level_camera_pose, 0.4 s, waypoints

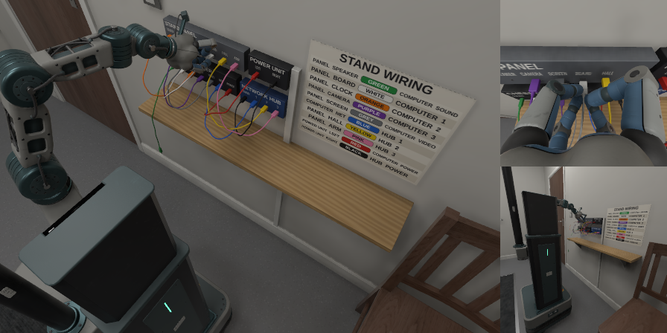R -148 646 936, 50 61 61, 32 53 -79, 9, tips 0 -14 158, 21 0 125, 0 14 160, -14 0 160. Base. Camera 1693, 0 80 61, 100 0 0
R463661484550561561532553421009t500500500i500500500m500500500r500500500 B500500500

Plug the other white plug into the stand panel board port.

R464661485550561562532553422000t500500499m500493497r507500497
